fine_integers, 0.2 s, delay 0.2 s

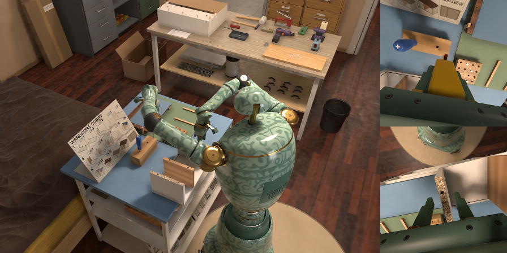R 351 103 194, 1 2 -100, -51 86 1, 44. L 610 279 242, 3 2 -100, 49 -87 0, 42. Base. Camera -724 870 1562, 61 -39 -69, -54 -84 0
35107,10279,19412,-8276,30132,208,4372,61004,27897,24190,-30290,-7980,-488,4181,0,0,0

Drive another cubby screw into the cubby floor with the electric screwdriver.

35130,10195,19419,-8274,30130,222,4372,59816,15696,24052,-30413,-7769,-281,141,6,7,3
